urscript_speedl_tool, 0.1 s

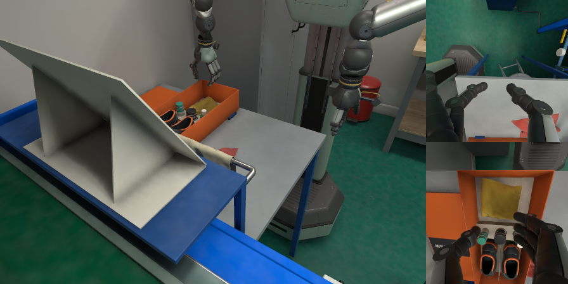R -65 534 1137, -9 99 6, 86 11 -50, 59, tips 0 -39 145, 23 37 146, 0 38 147, -23 38 146. L 374 545 758, -1 100 0, -62 -1 -79, 33, tips 0 26 145, 23 -102 129, 0 -25 147, -23 -103 129. Base. Camera 711, -3 61 79, 100 5 0

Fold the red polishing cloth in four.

speedl(in_tool([-0.040, 0.081, -0.024, -0.05, 0.02, -0.03]), a=5) # right
rq_move(127) # right
set_thumb([0.000, -0.019, 0.000]) # right
set_index([0.000, 0.012, 0.000]) # right
set_middle([0.000, 0.016, 0.000]) # right
set_ring([0.000, 0.019, 0.000]) # right
speedl(in_tool([0.000, 0.000, 0.000, 0.00, 0.00, 0.00]), a=5) # left
rq_move(187) # left
set_thumb([0.000, 0.000, 0.000]) # left
set_index([0.000, 0.000, 0.000]) # left
set_middle([0.000, 0.000, 0.000]) # left
set_ring([0.000, 0.000, 0.000]) # left
set_base([0.000, 0.000, 0.00])
